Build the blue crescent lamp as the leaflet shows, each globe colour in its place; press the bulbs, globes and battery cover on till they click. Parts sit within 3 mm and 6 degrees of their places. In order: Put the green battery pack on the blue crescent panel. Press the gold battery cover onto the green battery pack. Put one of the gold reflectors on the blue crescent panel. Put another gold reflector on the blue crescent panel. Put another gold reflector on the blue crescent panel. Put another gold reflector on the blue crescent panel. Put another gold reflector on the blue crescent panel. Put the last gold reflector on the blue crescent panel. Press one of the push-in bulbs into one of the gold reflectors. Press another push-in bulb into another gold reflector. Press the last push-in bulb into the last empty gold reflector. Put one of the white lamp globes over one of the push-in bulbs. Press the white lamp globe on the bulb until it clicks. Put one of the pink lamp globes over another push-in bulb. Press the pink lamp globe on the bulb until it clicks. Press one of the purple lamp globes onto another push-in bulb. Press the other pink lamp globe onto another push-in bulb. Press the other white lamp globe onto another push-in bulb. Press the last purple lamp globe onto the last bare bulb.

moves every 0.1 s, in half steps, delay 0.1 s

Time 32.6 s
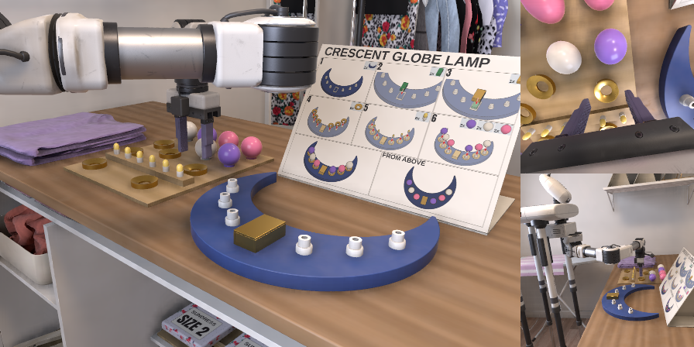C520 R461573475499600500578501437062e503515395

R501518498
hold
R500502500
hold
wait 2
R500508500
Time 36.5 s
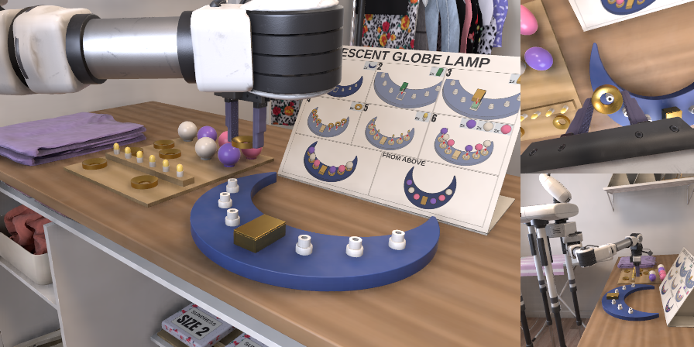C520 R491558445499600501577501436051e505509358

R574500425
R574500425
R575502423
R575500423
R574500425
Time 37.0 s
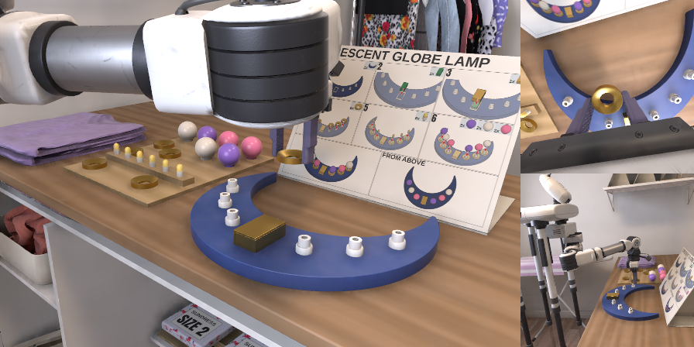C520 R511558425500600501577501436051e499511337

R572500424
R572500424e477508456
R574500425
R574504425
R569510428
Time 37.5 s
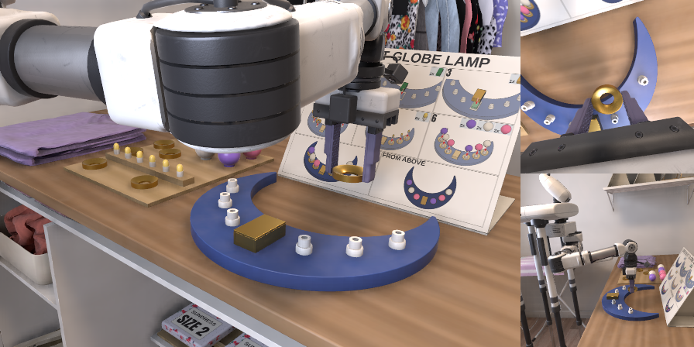C520 R531558405500600501577501436051e492512325

R563516434
R549530449
R533542463
R517544482
R506540493
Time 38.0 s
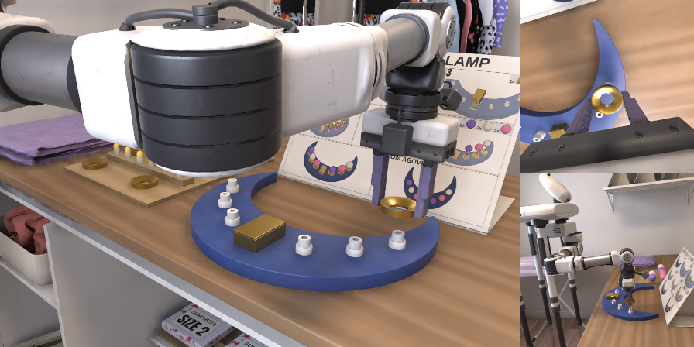C520 R545566391500600501577501436051e489514320

R500528500
R498518501
hold
R500502500
hold
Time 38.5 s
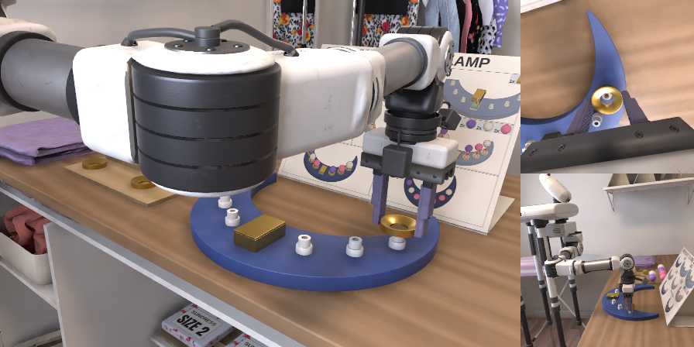C520 R545571391500600501577501436051e489517320

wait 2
R501510502500498500500
R501520504
R499526502
R500524500
R500518500
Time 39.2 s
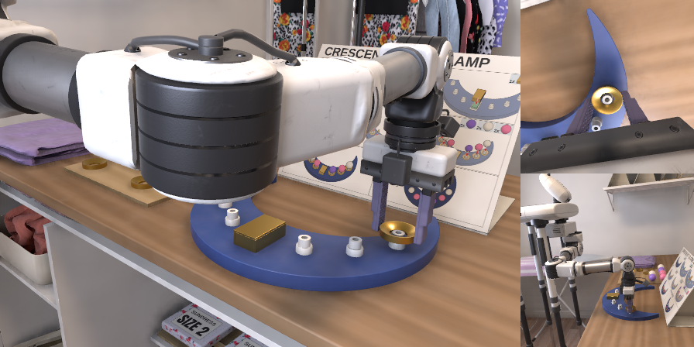C520 R545575392500600501578501437051e489519320

R500514500
R500510500
hold
hold
R500500500500500500511
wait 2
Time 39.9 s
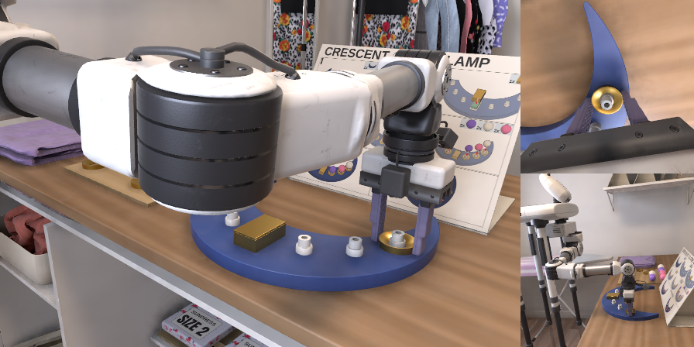C520 R545578391500600501578501437051e489521320

hold
hold
hold
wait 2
R500476500e499496498
R495452505
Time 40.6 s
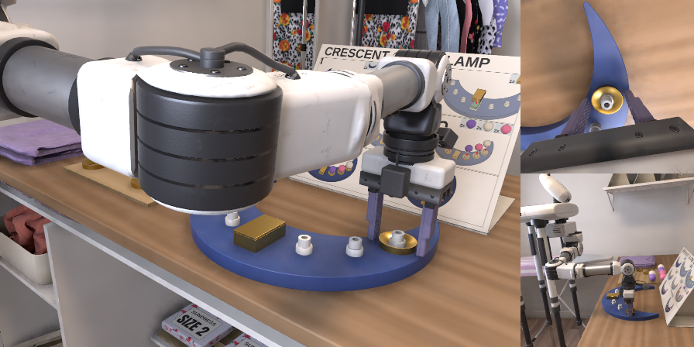C520 R545578391500600501578501437062e489520320

R467446522
R437458541
R416474552
R408488558
R405496559
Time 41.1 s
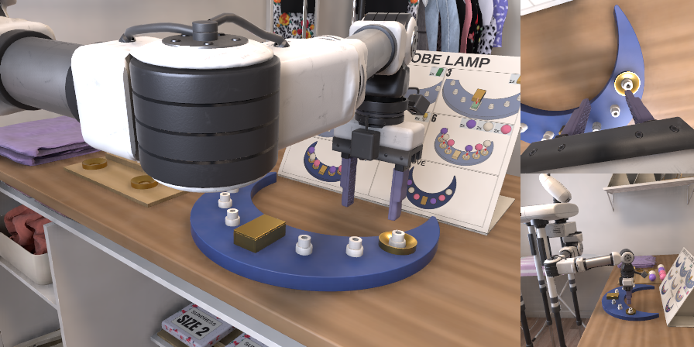C520 R533567399501600501578500437062e489516320

R405500559
R405502559e516510525
R405500559
R405500561
R405500559
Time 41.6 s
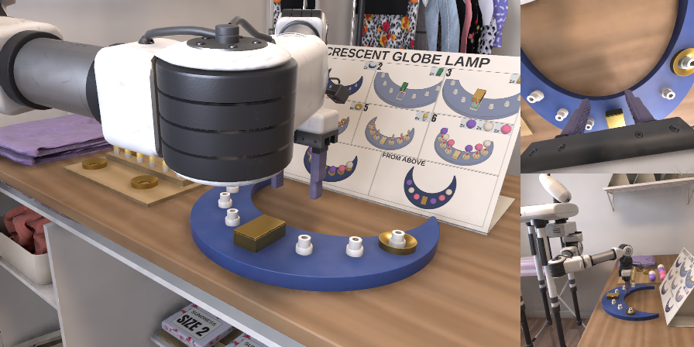C520 R508567414501600501578500437062e492517325

R405500559
R407500560
R407500560e531504577
R405500559e529506583
R405500561
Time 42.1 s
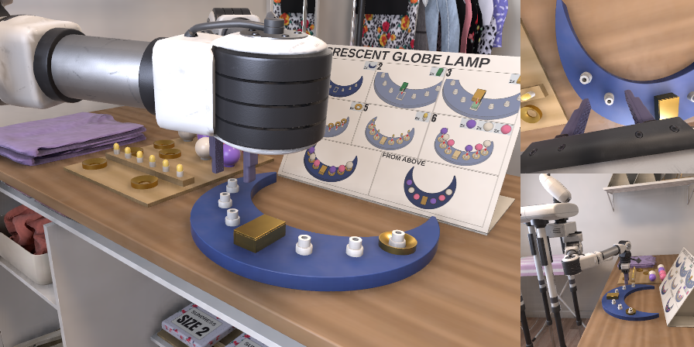C520 R482567430500600501578500437062e500517341

R405502561
R405502559
R406500557
R408504556
R415512554
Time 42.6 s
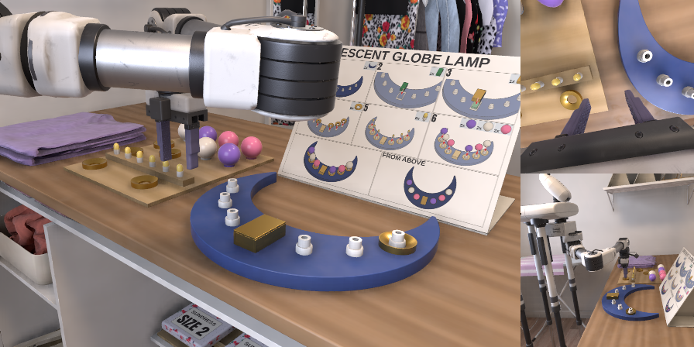C520 R457567445500600500578500437062e506516370

R430522545
R445532535
R466536520
R485536508
R495528503
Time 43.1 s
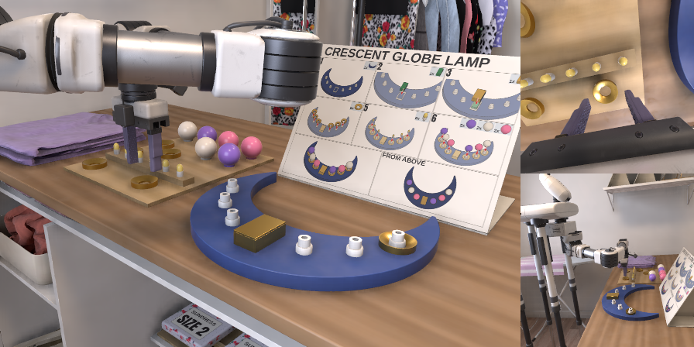C520 R440573455499600500577501437062e504518391

R500518500
R500508500
hold
hold
hold
hold
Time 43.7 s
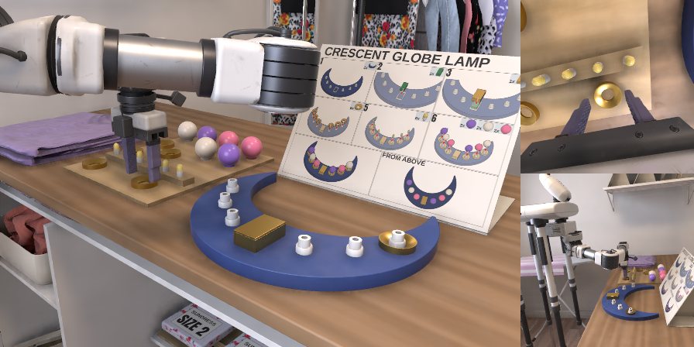C520 R439578456499600501577501437062e503520392

R502510501
R502518499
R500518500
R500512500
R500506500
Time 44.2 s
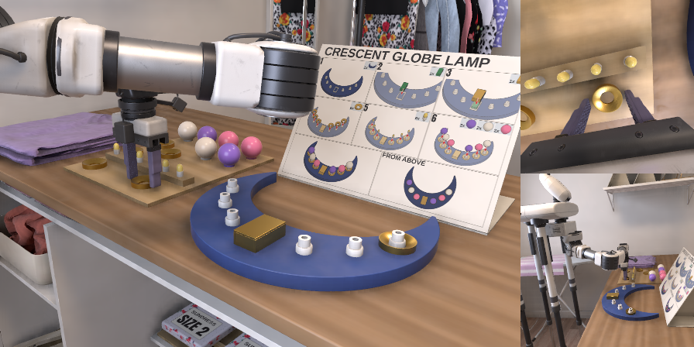C520 R439581456499600501577501437062e503522391

hold
R500502500500500500460
R500502500500500500460
R500500500500500500460
hold
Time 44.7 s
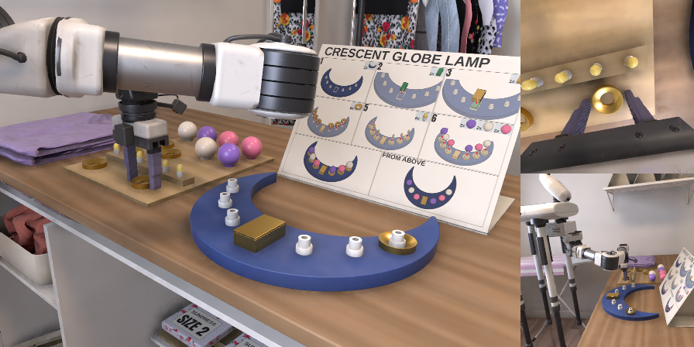C520 R439582456499600501577501437062e503522391

hold
R500500500500500500460
R500500500500500500490
R500500500500500500490
R500500500500500500490
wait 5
R500476500
R502448499
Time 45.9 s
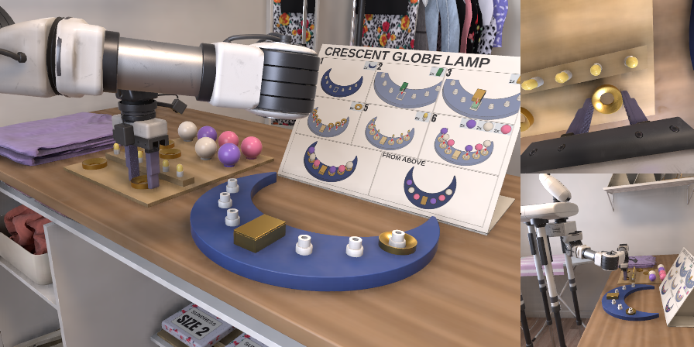C520 R439581456499600501577501437050e503522391

R515422490
R529412477
R550422460e510466432
R569444446e510482403
R581470437e505498381
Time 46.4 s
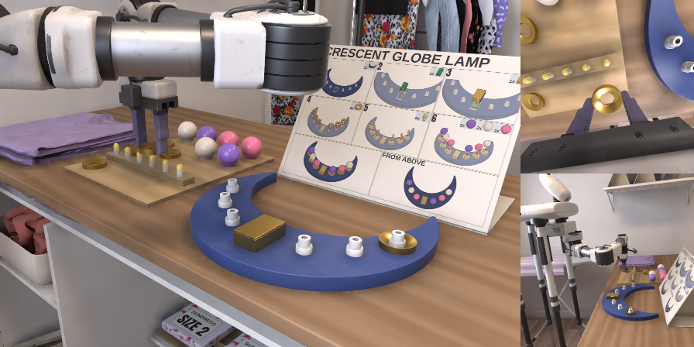C520 R447561449500600501578501437050e505513383

R587488432e497506375
R587496430e485510378
R587498430
R587500430
R587502430
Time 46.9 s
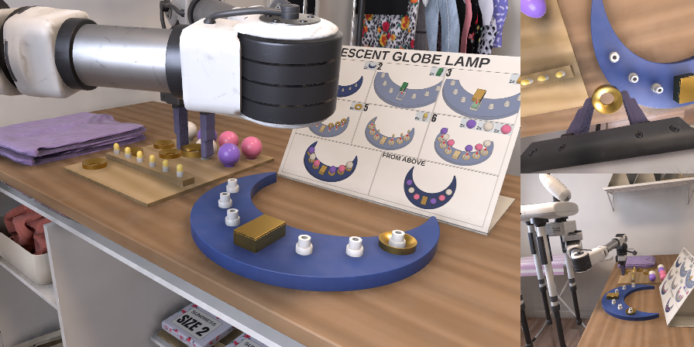C520 R471559432500600501578501437050e503514351

R587500430e461472400
R587500430
R587498430
R587500432
R587500430
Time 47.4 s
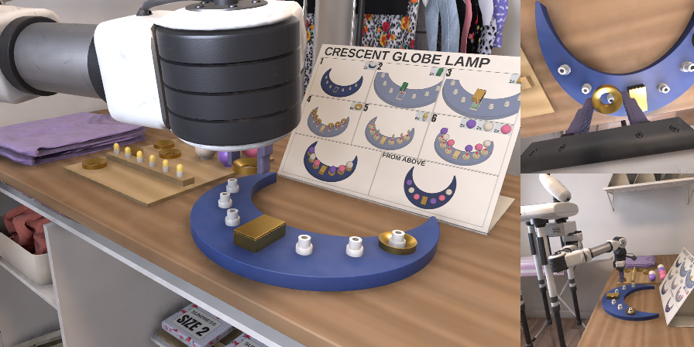C520 R494559413500600501578501437050e493511325

R585500430
R585502430
R585504432e472510465
R582508435
R576516440
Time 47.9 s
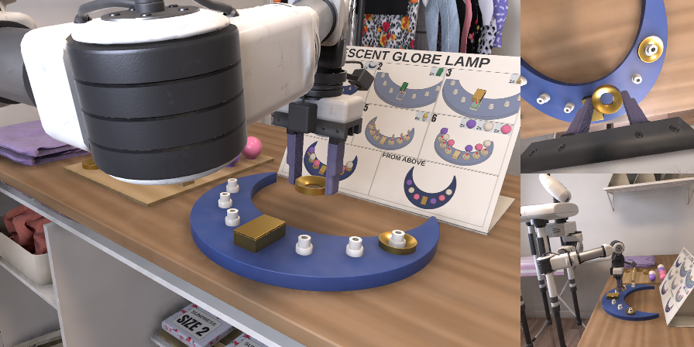C520 R517559395500600501578501437050e483512313

R561528452
R540542465
R521546483
R505542495
R500528500
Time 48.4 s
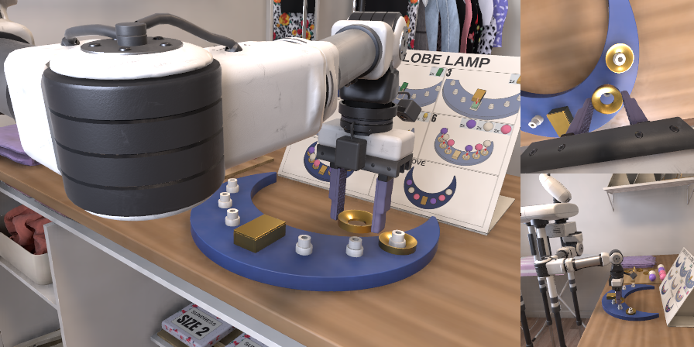C520 R529568386500600501578501437050e481516310

R500518500
R500508500
hold
hold
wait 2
R500508500
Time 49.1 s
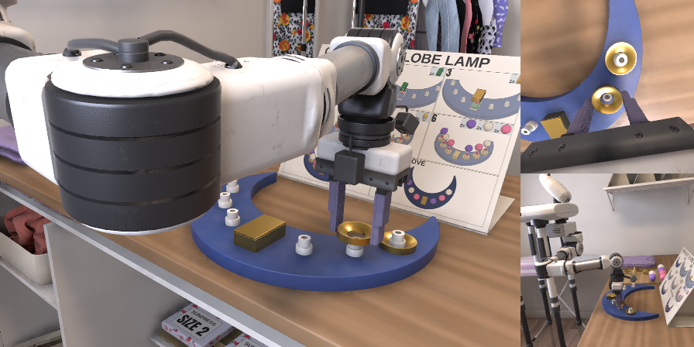C520 R529572386500600501578500437050e480519310

R500518500
R500522500
R500522500
R500518500
R500516500
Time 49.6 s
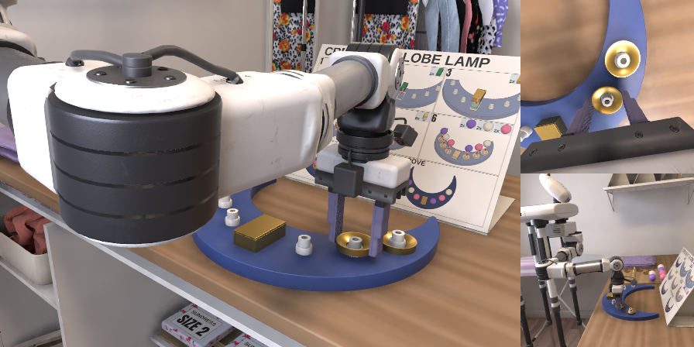C520 R529576386500600501578500437050e480520310

R500510500
hold
hold
R500500500500500500512
hold
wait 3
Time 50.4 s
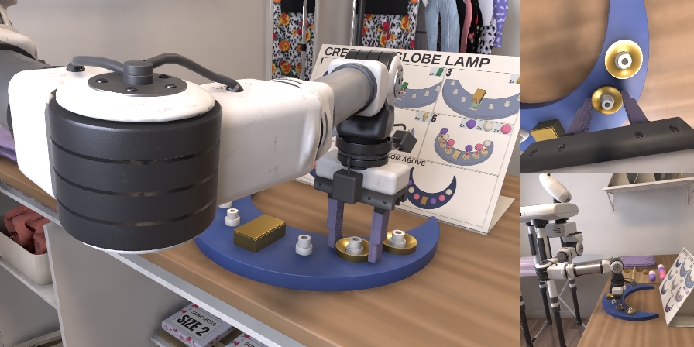C520 R529578386500600501577501437053e480521310

hold
hold
hold
R500476500
R496454507
R477448533
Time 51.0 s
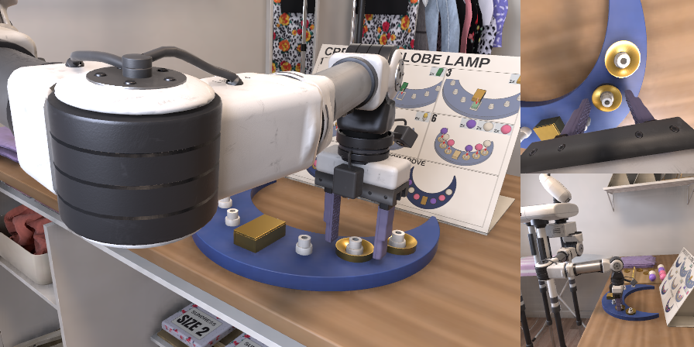C520 R529575386500600501577500437062e480521310

R457456561
R444474578
R439488587
R436496590e541504555
R436500590
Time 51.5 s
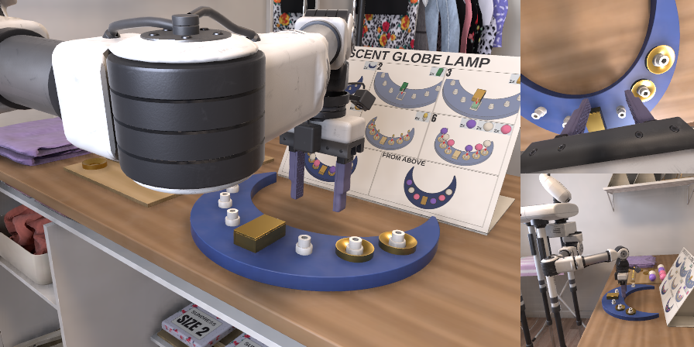C520 R516567404500600501578500437062e487515317

R436502590
R435502588
R435500588
R436500590
R436500590
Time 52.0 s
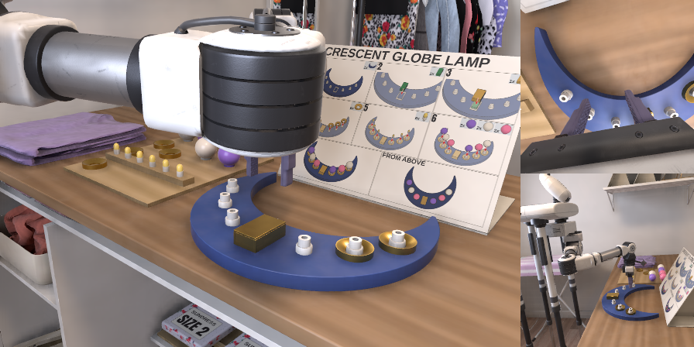C520 R498567428500600501577500437062e498516335

R437500588
R437500588
R436500590e519504605
R436500590
R435498588
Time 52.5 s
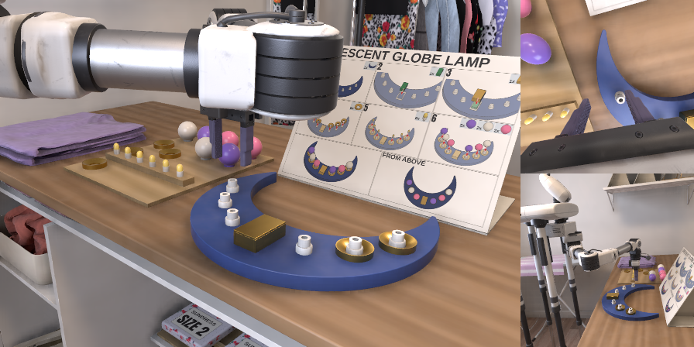C520 R481567451500600500578501437062e505515362

R435498588
R435500588
R436502590
R436500590
R437500588
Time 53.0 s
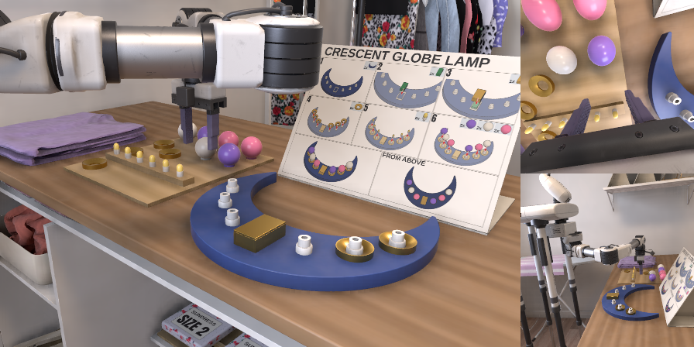C520 R463567475499600500578501437062e504514391

R437502587e465502598
R438506585e461510591
R441510579
R453522566
R464532550
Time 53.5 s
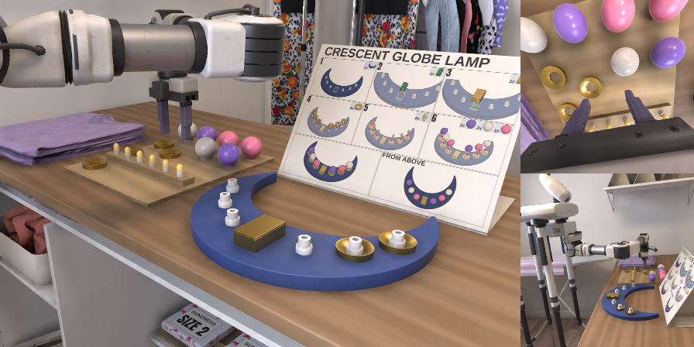C520 R447569497499600500578501437062e494514418

R479536532
R492536514
R499528504
R500518500
R500508500
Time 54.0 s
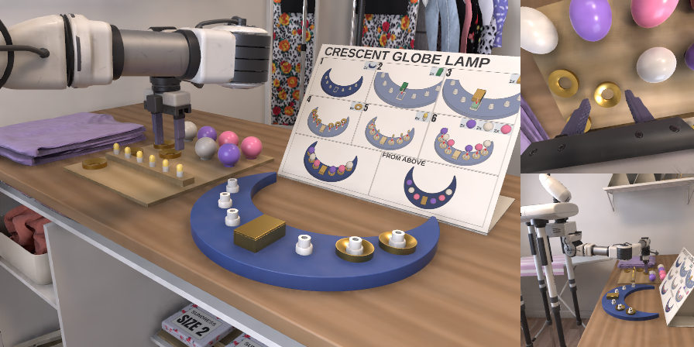C520 R443577503499600500577501437062e489518425

hold
hold
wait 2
R501510498
R501518498
R500518500
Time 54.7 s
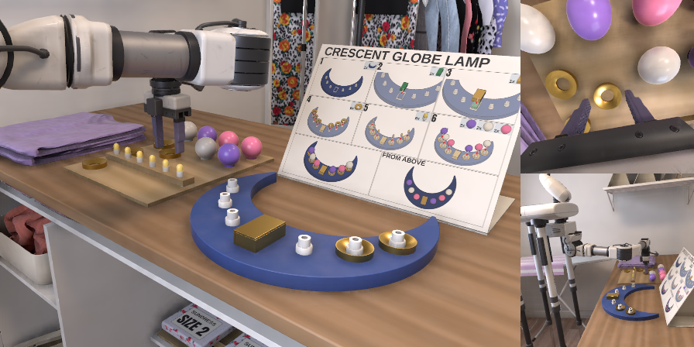C520 R443579503499600500577501437062e489519425

R500514500
hold
R500504500
R500502500500500500460
R500500500500500500460
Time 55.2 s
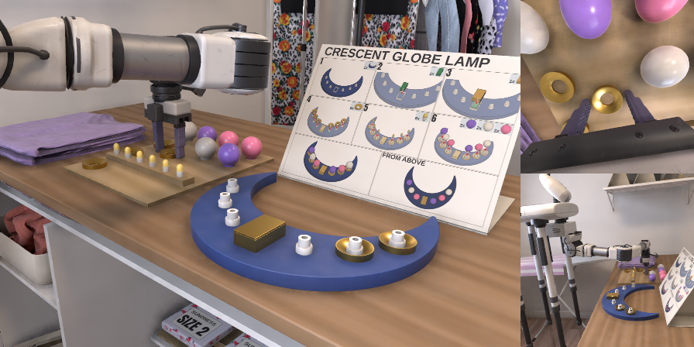C520 R443581503499600500577501437062e489520425

R500500500500500500460
hold
R500500500500500500460
R500500500500500500490
R500500500500500500490
R500500500500500500490
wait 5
R500476500
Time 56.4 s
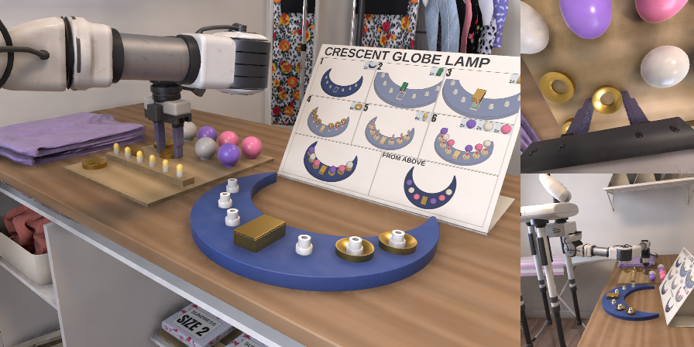C520 R443581503499600500577501437050e489520425

R501450496
R508424486
R519412470
R531422446
R543444427
